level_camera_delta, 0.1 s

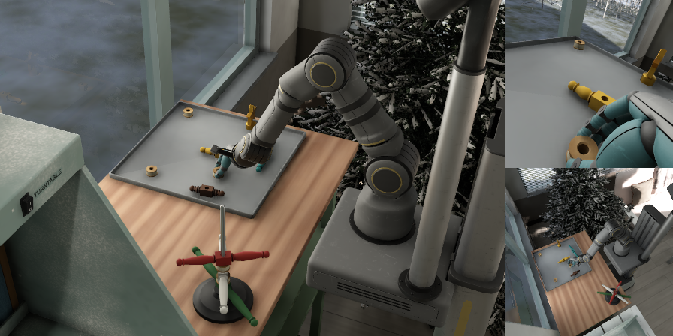R -64 1128 1481, -49 87 5, 10 -1 100, 20, tips 12 25 104, 18 57 105, 3 58 104. Base. Camera 1149, 1 60 80, 100 -2 0

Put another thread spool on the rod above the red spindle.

R500491500500500500485t503524490i499481493m500490497
